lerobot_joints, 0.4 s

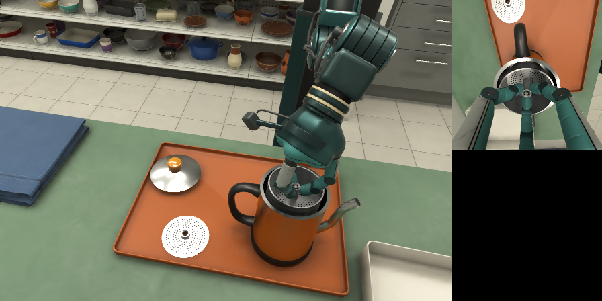R joints -16 23 102 -23 -90 -151, 536 84 178, 1 -1 -100, -94 34 -2, 12, tips 0 -14 152, 12 7 153, -12 7 152. Torso joints 769. Camera 903 120 605, -64 -30 -71, -45 89 3
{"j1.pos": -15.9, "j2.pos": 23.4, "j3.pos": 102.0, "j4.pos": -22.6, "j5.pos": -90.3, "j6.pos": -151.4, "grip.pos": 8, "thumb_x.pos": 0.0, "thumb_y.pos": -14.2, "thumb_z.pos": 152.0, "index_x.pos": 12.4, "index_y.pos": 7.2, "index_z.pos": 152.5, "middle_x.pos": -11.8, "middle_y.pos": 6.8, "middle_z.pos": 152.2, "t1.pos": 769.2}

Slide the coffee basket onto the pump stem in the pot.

{"j1.pos": -15.9, "j2.pos": 21.1, "j3.pos": 98.1, "j4.pos": -22.8, "j5.pos": -84.4, "j6.pos": -148.9, "grip.pos": 9, "thumb_x.pos": 0.0, "thumb_y.pos": -15.6, "thumb_z.pos": 152.1, "index_x.pos": 13.6, "index_y.pos": 7.8, "index_z.pos": 152.7, "middle_x.pos": -12.9, "middle_y.pos": 7.4, "middle_z.pos": 152.3, "t1.pos": 769.3}
